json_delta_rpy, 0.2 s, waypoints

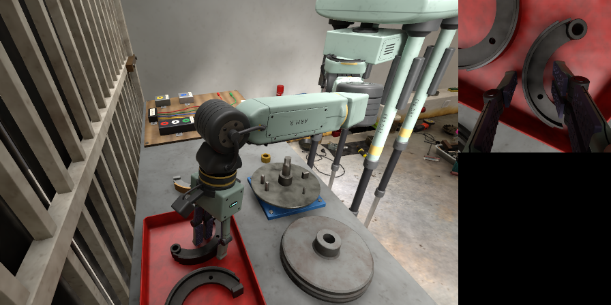R 901 223 19, 17 3 -99, 20 -98 0, 44. Base. Camera 1026 495 427, -44 -70 -55, -83 55 -3

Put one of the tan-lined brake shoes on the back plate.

{"arm": {"position": {"x": -2.3, "y": -8.7, "z": 31.2}, "rotation": {"roll": -0.2, "pitch": 0.5, "yaw": -1.8}}, "base": {"forward": 0.0, "left": -0.1, "turn_left": 0.0}}
